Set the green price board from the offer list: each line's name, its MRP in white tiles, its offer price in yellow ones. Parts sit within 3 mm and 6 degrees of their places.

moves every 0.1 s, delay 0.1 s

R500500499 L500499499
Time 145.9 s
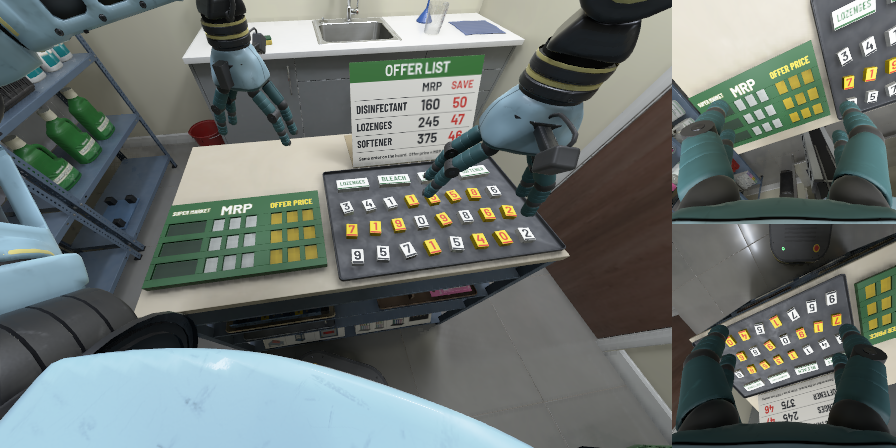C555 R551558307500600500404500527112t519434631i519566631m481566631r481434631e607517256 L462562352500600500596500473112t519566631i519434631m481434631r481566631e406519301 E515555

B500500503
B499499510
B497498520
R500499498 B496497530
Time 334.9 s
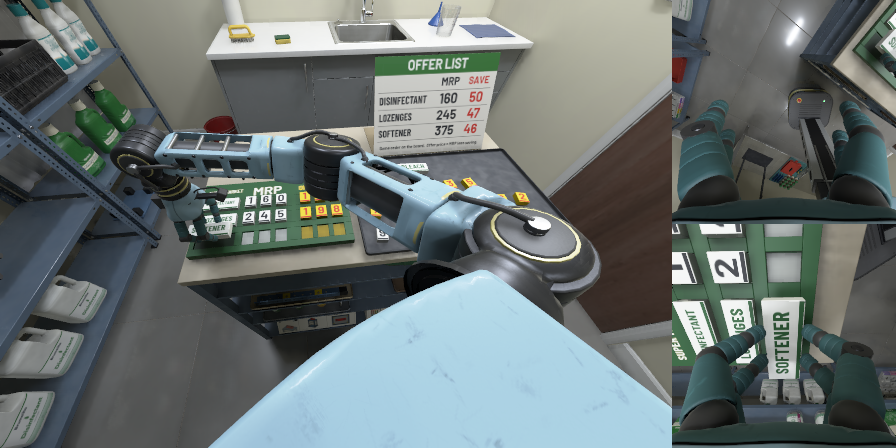C554 R423613328501600500511500401035t519474630i519525631m481525631r481474631e502562325 L382562270501600500577499564112t519566631i519434631m481434631r481566631e393519194 E460554

hold
hold
hold
hold
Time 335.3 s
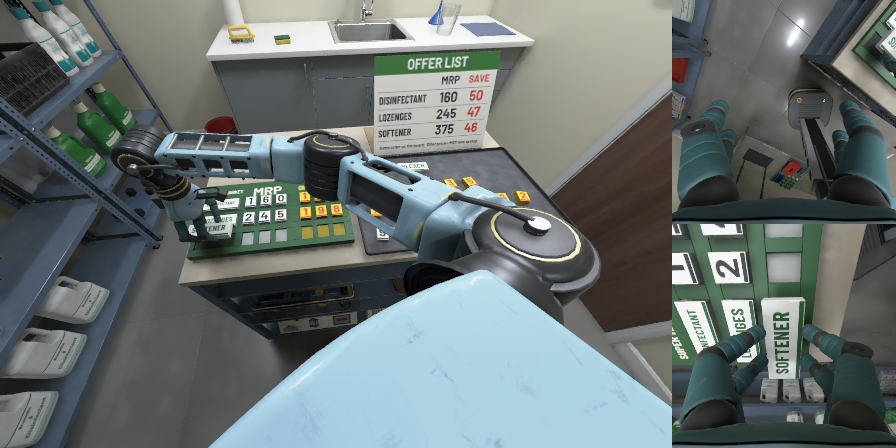C554 R422612328500600500511500401035t519474630i519525631m481525631r481474631e498562325 L381562269500600500577500564112t519566631i519434631m481434631r481566631e390520194 E460554

hold
hold
hold
R503504500t500507499i500488497m500488497r500512497
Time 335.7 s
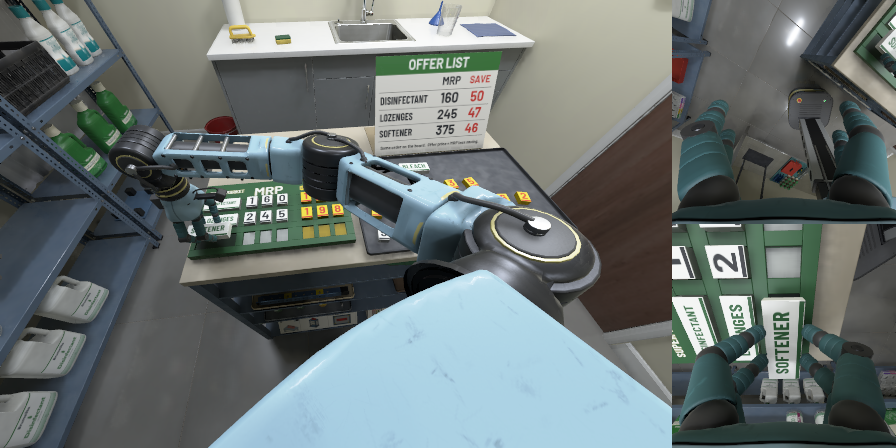C554 R422613328500600500511500401035t519474630i519525631m481525631r481474631e499562325 L381562269500600500577500564112t519566631i519434631m481434631r481566631e391520194 E460554

R501510499t500503500i500495499m500495499r500505499
R500514499t500499500i500501500m500501500r500499500
R500513499
R501509499t500501500i500499500r500501500
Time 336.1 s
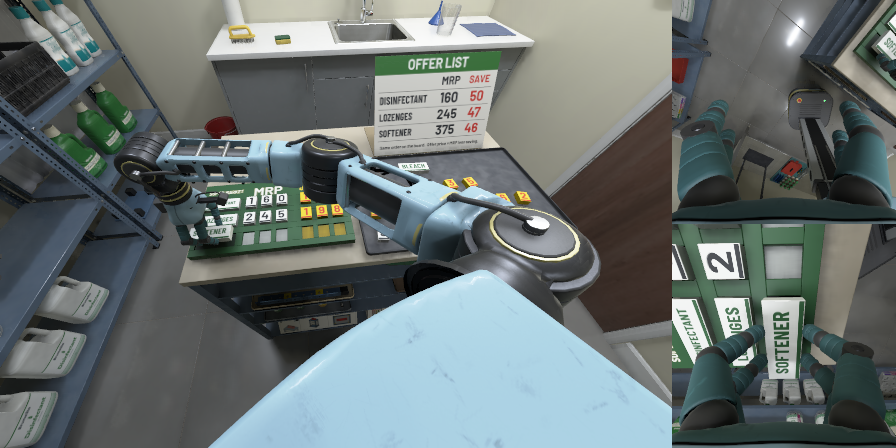C554 R422616328500600500511500401038t519473631i519527631m481527631r481473631e499563324 L381562269500600500577500564112t519566631i519434631m481434631r481566631e391520194 E460554

Ri500499500m500499500
hold
Ri500498500m500498500
Rt500501499
hold
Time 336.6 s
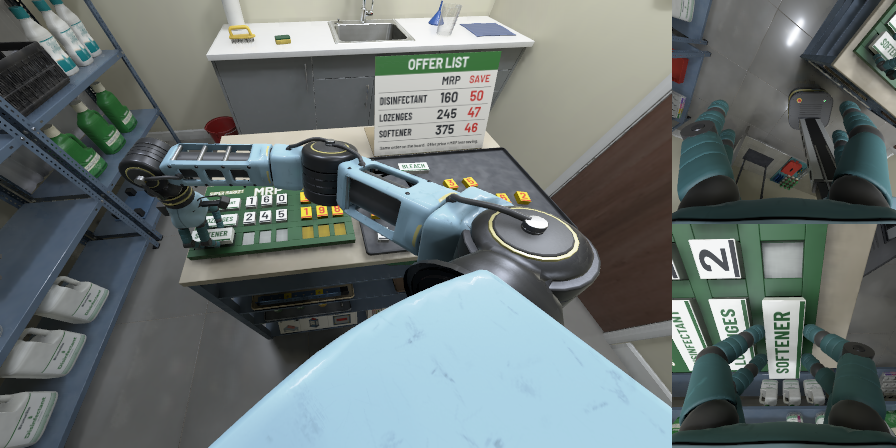C554 R422618328500600500511500401038t519473631i519527631m481527631r481473631e499564324 L381562269500600500577500564112t519566631i519434631m481434631r481566631e391520194 E460554

Ri500497499m500497499r500502499
R503499500t500502499
R504499501i500497499
Rr500503499
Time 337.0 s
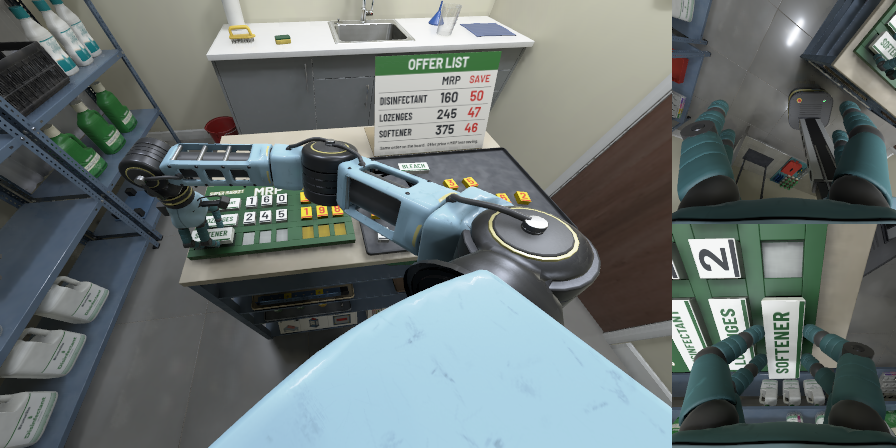C554 R422618328500600500511500401037t519473630i519527631m481527631r481473631e499564324 L381562269500600500577500564112t519566631i519434631m481434631r481566631e391520194 E460554

Rt500499501i500498500m500499500r500501500
Rt500502501i500494499m500495500r500505500
Rt500506499i500489497m500490498r500510498
Rt500509498i500487497m500487497r500514497
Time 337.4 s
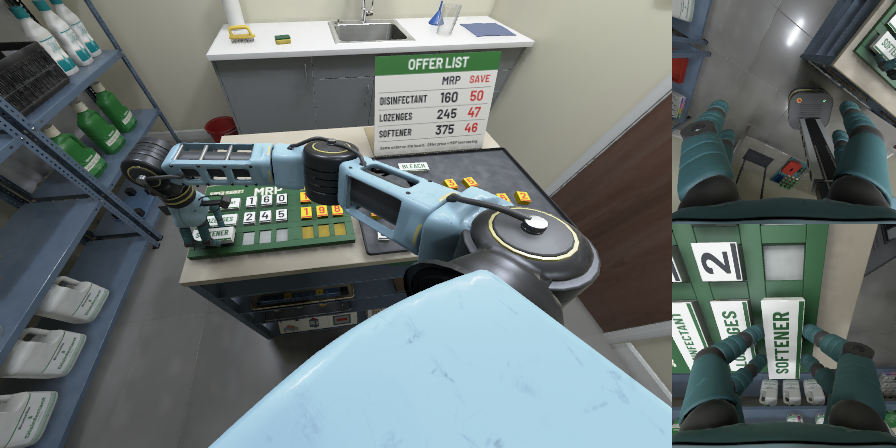C554 R422618328500600500511500401037t519473631i519526631m481526631r481473631e499564324 L381562269500600500577500564112t519566631i519434631m481434631r481566631e391520194 E460554

R501501499t500505499i500492498m500492498r500509498
R500505498t500503500i500495499m500495499r500506499
R499508498t500502500i500496499m500496499r500504499
R500507498t500501500i500497500m500498500r500503500
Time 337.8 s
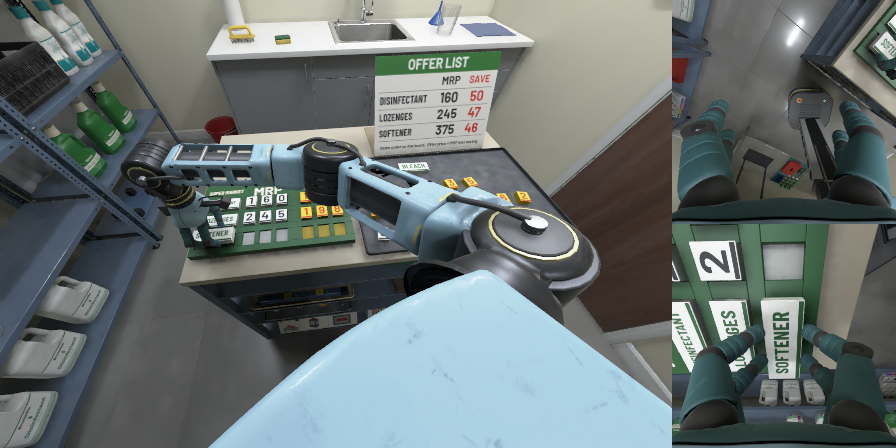C554 R422619328500600500511500401036t519473631i519526631m481526631r481474631e499565324 L381562269500600500577500564112t519566631i519434631m481434631r481566631e391520194 E460554

R501506499t500501500i500498500r500502500
R501505499i500499500m500499500r500502500
R502505500t500501500r500501500
Rt500500499m500499500
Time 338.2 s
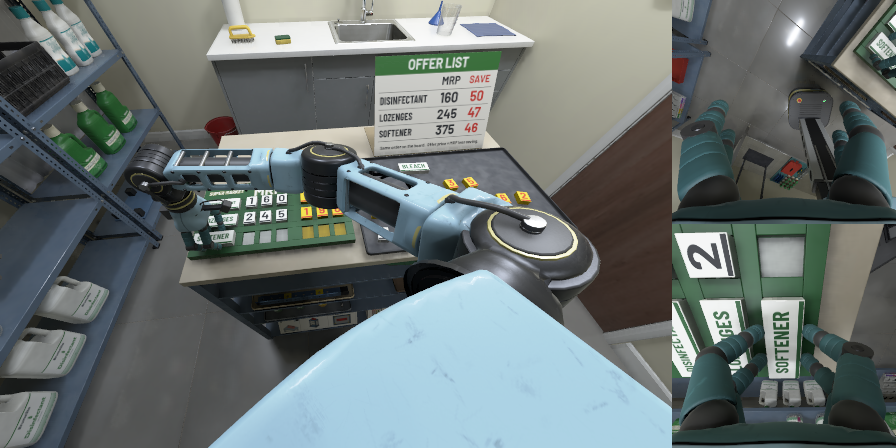C554 R422621327500600500511500401038t519473631i519526631m481527631r481473631e498566323 L381562269500600500577500564112t519566631i519434631m481434631r481566631e391520194 E460554

R502501500i500499500
hold
Rt500502500i500497499m500497499r500503499
Rt500506500i500492498m500492498r500508498
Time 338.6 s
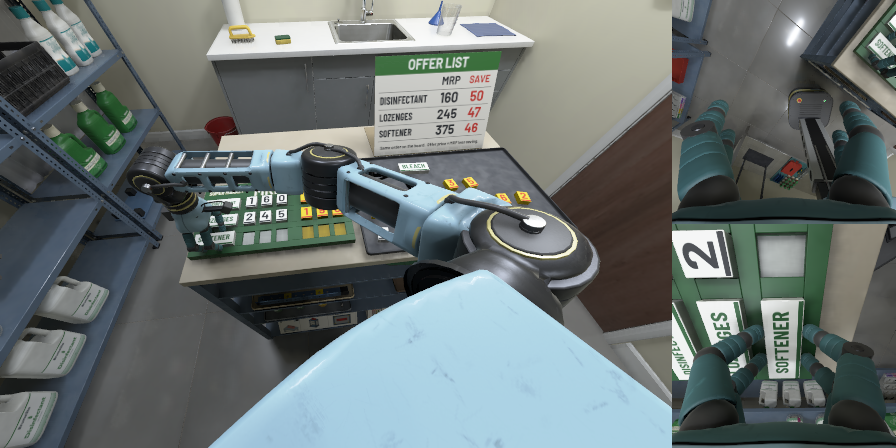C554 R422622328500600500511500401038t519472630i519527631m481527631r481473631e498566323 L381562269500600500577500564112t519566631i519434631m481434631r481566631e391520194 E460554

Rt500503500i500495499m500495499r500505499
Rt500500499i500499500m500499500r500501500
Rt500497499i500503500m500503500r500497500
Rt500496500i500504500m500504500r500496500
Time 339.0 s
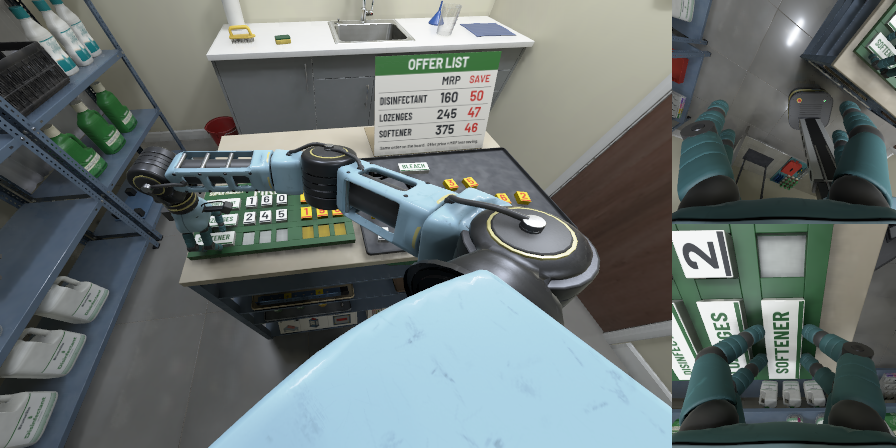C554 R422622328500600500511500401037t519473631i519526631m481526631r481473631e498566323 L381562269500600500577500564112t519566631i519434631m481434631r481566631e391520194 E460554

hold
Rt500499500i500503500m500503500r500497500
Rt500500501
R501498499r500499500
R501496499t500499501
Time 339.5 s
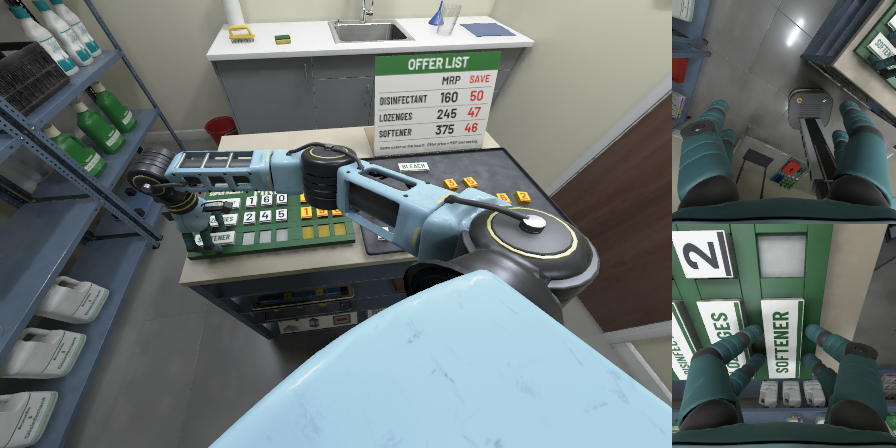C554 R422622328500600500511500401045t519469630i519530631m481530631r481469631e498566323 L381562269500600500577500564112t519566631i519434631m481434631r481566631e391520194 E460554

R502491499
R503486500
R507483502
R515482506
